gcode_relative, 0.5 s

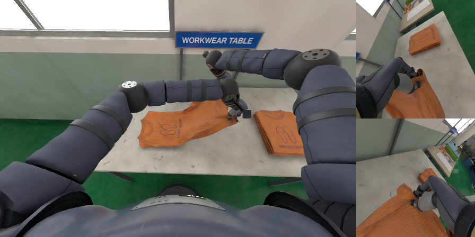R 675 -244 311, -1 3 -100, 35 -94 -3, 3, tips 15 34 125, 21 51 126, 4 53 127, -13 48 122, -28 49 109. L 458 -264 310, -1 4 -100, -35 94 4, 0, tips 15 -34 124, 22 -49 125, 3 -49 126, -13 -47 122, -28 -90 109. Base. Head 0 55. Camera 122 0 785, 57 0 -82, 0 -100 0

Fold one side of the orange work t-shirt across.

T1 G91 G1 X-0.8 Y0.7 Z3.6 A0.0 B0.0 C0.0 S0.0
T2 G91 G1 X0.2 Y0.2 Z3.5
